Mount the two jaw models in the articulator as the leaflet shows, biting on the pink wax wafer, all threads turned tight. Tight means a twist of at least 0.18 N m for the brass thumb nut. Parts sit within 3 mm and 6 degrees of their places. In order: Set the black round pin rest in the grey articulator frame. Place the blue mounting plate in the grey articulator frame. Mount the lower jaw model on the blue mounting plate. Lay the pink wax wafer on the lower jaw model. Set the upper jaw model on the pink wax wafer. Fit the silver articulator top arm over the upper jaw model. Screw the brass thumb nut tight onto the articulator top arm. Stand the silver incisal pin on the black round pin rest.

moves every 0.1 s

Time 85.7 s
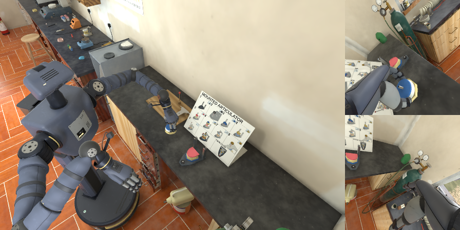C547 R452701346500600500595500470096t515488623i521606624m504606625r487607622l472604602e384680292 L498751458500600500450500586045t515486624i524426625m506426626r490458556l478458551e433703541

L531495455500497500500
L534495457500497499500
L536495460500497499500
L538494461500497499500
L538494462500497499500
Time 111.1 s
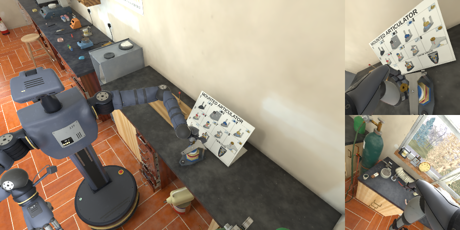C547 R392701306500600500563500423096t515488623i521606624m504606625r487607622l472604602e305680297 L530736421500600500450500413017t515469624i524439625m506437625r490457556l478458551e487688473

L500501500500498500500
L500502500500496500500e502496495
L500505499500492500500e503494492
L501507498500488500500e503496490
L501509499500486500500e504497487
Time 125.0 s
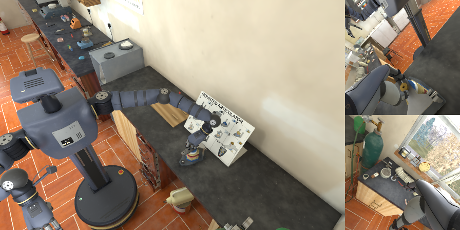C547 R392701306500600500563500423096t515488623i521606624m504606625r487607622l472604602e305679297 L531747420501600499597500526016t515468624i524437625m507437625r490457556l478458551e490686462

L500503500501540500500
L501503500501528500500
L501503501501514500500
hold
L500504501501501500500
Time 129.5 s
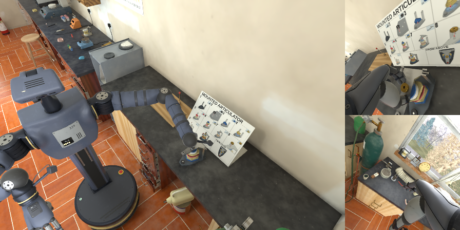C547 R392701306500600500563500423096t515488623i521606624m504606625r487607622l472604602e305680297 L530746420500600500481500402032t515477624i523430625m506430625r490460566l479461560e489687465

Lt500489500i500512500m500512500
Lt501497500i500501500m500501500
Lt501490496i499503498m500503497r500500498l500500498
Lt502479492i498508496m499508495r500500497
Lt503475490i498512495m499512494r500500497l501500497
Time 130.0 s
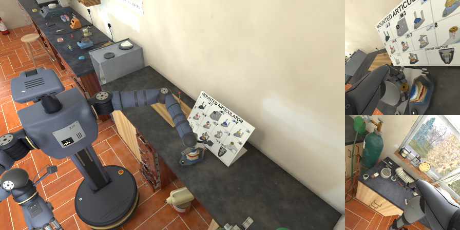C547 R392701306500600500563500423096t515488623i521606624m504606625r487607622l472604602e305680297 L530747420500600500481500402019t515469624i523435625m506435625r490460564l478461558e489687465

L500502500r500500497
L500505501t503476491i499514496m500513495r500500497l501499498
Lt502476491r500500497l501500498
L500504500i498513496r500500497l500500498
hold
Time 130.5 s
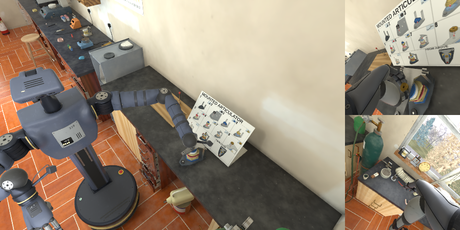C547 R392701306500600500563500423096t515488623i521606624m504606625r487607622l472604602e305680297 L530747420500600500481500402018t516469623i524436625m507436624r490460560l479460555e489687464

Lr500499497l500500498
L500504500500502500500
L500504500500510500500
L500504500500521500500r499499499l500499499
L500504501500535501500
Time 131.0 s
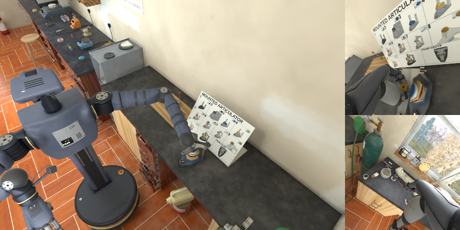C547 R392701306500600500563500423096t515488623i521606624m504606625r487607622l472604602e305680297 L530747420500600500466500406018t516469623i523436625m507436624r490459557l479460552e489687467

L499504501500547501500
L499504501500552500500r500498499l500499499
L499504501500553500500
L499504501500553500500
L499504501500553501500
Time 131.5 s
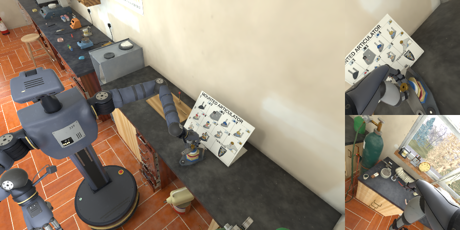C547 R392701306500600500563500423096t515488623i521606624m504606625r487607622l472604602e305680297 L530747420500600500405500470018t516469623i523437625m507436624r490457556l478459551e481686488

L499504502500553501500
L499504502500552500500
L499504502499547500500
L500505502499542500500
L500505501500539500500t501476490
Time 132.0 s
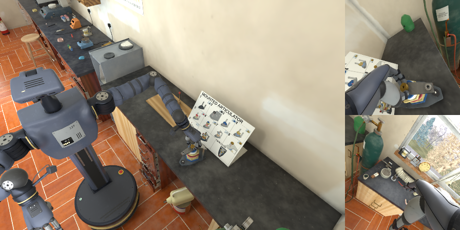C547 R392701306500600500563500423096t515488623i521606624m504606625r487607622l472604602e305680297 L530747420500600500417500556018t515469623i523437625m507436624r490457556l478459551e471685503

L500504502500537501500
L501504502500535501500
L501504502500535500500
L501504502500537500500
L501504501500539501500
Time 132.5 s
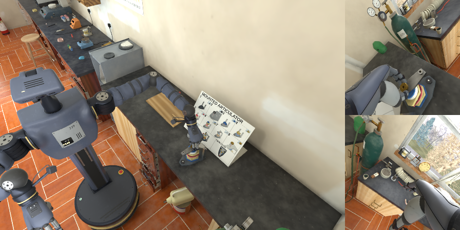C547 R392701306500600500563500423096t515488623i521606624m504606625r487607622l472604602e305680297 L530747421500600501470499595018t515469623i523437625m507436624r490457556l478459551e473685501

L501504501500542501500
Re500500501 L501504501500547500500e522500468
L502504501500551500500e526499459
L502504500500553500500e527500451
L501504500501553501500
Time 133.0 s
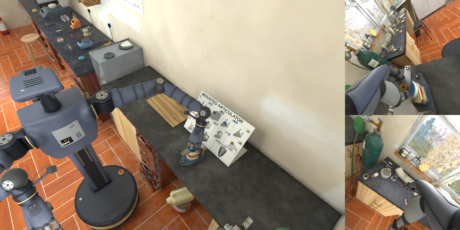C547 R392701306500600500563500423096t515488623i521606624m504606625r487607622l472604602e305681297 L531747421501600499554500584018t515469623i523437625m507436624r490457556l478459551e484685483

L502504500501553501500
L501504500501553500500
L501504500501553500500
L501504499501548500500e507498456
L501503499501537500500e504497470
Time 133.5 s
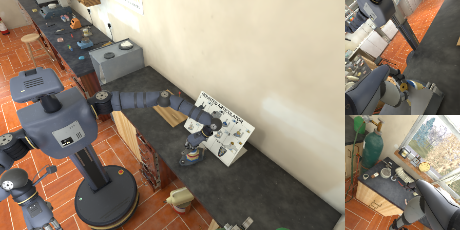C547 R392701306500600500563500423096t515488623i521606624m504606625r487607622l472604602e306681297 L531747420500600499600500505018t515469623i523437625m507436624r490457556l478459551e490686456

L501503500501525500500
L500503500501512500500
hold
hold
L500501500t501486496i499507498m499507498
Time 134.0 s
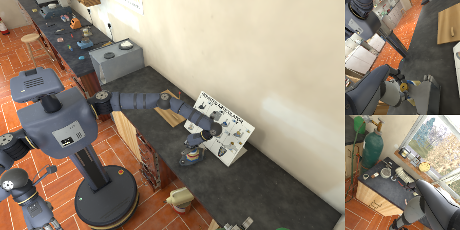C547 R392701306500600500563500423096t515488623i521606624m504606625r487607622l472604602e306681297 L531747420500600500599499483018t515469623i523437625m507436624r490457556l478459551e491686453

L500498500t500499500i500501500m500501500
Lt500501500i500499500m500499500
L500499500500499500500t500502500i500497500m500497500
L499499499500489500500t500503500i500497500m500497500
L498500498500477500500t500505500i500495500m500496500r500501502l500501501
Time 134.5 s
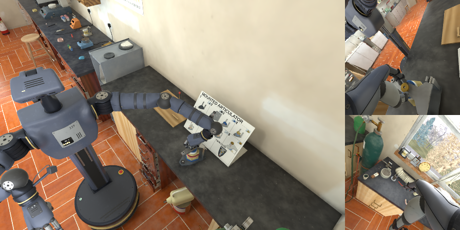C547 R392701306500600500563500423096t515488623i521606624m504606625r487607622l472604602e306681297 L531747420500600500600500494025t514473624i524433625m506432625r490457556l478459551e491686454

L498500499500464500500t500505500r500502504
L499500501500454500500m500498500r500501503l501502505e494499539
L500500502499449500500m500499500r500501506l501501504
L500500501499448500500
L499499500499448500500t501501501r500501505l500500502
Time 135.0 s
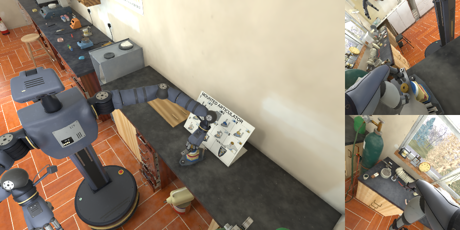C547 R392701306500600500563500423096t515488623i521606624m504606625r487607622l472604602e306681297 L530747420500600501575499566033t514477624i524430625m506429625r490459563l479460556e487686474

L499499500499447500500r500500502
L500499500499447500500i500499500r500500502l500500502
L500500500499449499500
L499500500499454499500l500500502
L499500500499458499500
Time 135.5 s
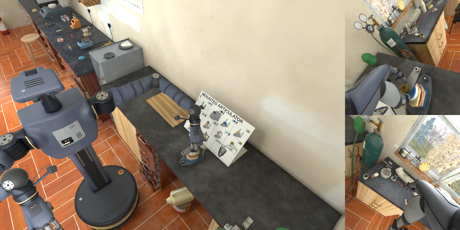C547 R392701306500600500563500423096t515488623i521606624m504606625r487607622l472604602e306681297 L530747420500600501483499599034t515478625i524429625m506429625r490460566l478461559e475685497

L499500500500461500500l501500501
L499500499500463500500
L500499499500464500500
L500500499500464500500e497502503
Re498498500 L500500500500462499500
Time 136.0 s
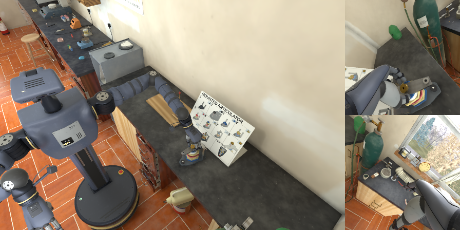C547 R392701306500600500563500423096t515488623i521606624m504606625r487607622l472604602e306681297 L530747420499600501424499565034t515478625i524429625m506429625r490460566l479461559e471684503

L500499500500461499500e505501494
L500499500500457500500
L501501500500451500500
Re500500501 L501500499500448500500e523500468
L501500499501448500500
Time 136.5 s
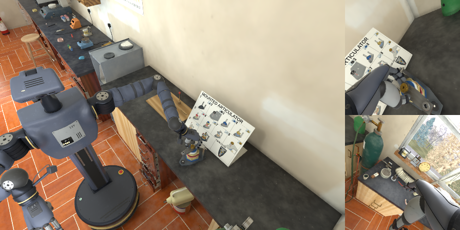C547 R392700306500600500563500423096t515488623i521606624m504606625r487607622l472604602e305680297 L530746420500600499401499484034t515478625i524429625m506429625r490460566l479461559e478685494

L501500500501447500500
L499502500501447501500
Re500500501 L499500500501447501500e519498455
L499500500501448501500
L500498500501455501500
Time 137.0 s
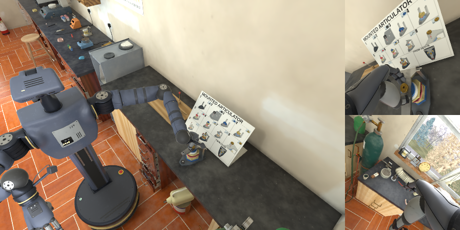C547 R392701306500600500563500423096t515488623i521606624m504606625r487607622l472604602e305680297 L530747420500600499457499410034t515478625i524429625m506429625r490460566l479461559e488686472

L499501500501466501500
L499500500501480501500
hold
L500499500500499500500
hold
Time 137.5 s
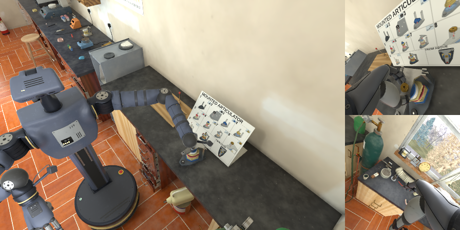C547 R392701306500600500563500423096t515488623i521606624m504606625r487607622l472604602e305680297 L530747420500600500480500402034t515478625i524429625m506429625r490460566l479461559e489687465

L500500500500500500500t500498500m500501501
Lt500489500i500509501m500509501
L500500500t500488500i500511500m500512500
Lt500495500i500511500m500506499
Lt500498499i500502499m500503498
Lt501486496i499506498m499507497r500500498l500500499
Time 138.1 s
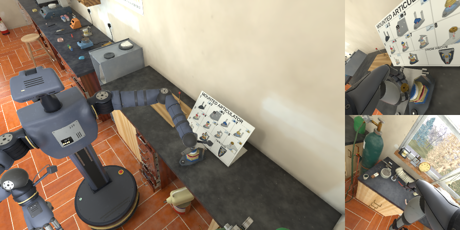C547 R392701306500600500563500423096t515488623i521606624m504606625r487607622l472604602e305680297 L530747420500600500481500402020t515471625i524437626m507436626r490460566l479461559e489687465

Lt502477492i498509497m499511496r500500497l500500497
Lt502479493i498510497r500500497
Li498511497m500511496r500500497l501500497
L500502500r500500497
L500505500r500500497l501499498
